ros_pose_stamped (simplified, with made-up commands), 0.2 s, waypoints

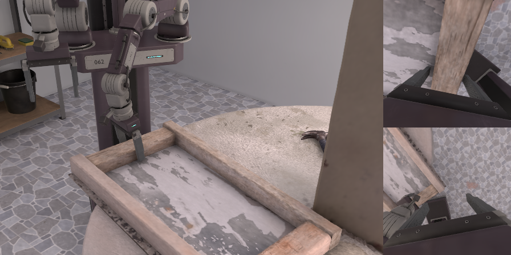R 470 -280 1019, 0 0 -100, 0 -100 0, 110. L 424 -58 762, -7 16 -99, -93 -38 0, 97. Camera 1683 -257 1560, -83 27 -49, 30 95 2
right_pose: {position: {x: 0.4702, y: -0.2803, z: 1.0190}, orientation: {x: 1.000, y: 0.000, z: -0.001, w: 0.000}}
right_gripper: {position: 0.1100}
left_pose: {position: {x: 0.4241, y: -0.0583, z: 0.7617}, orientation: {x: -0.826, y: 0.557, z: 0.072, w: 0.047}}
left_gripper: {position: 0.0973}

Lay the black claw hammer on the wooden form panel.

right_pose: {position: {x: 0.4706, y: -0.2797, z: 1.0191}, orientation: {x: 1.000, y: 0.000, z: 0.000, w: 0.000}}
left_pose: {position: {x: 0.4178, y: -0.0274, z: 0.7952}, orientation: {x: -0.826, y: 0.557, z: 0.071, w: 0.046}}
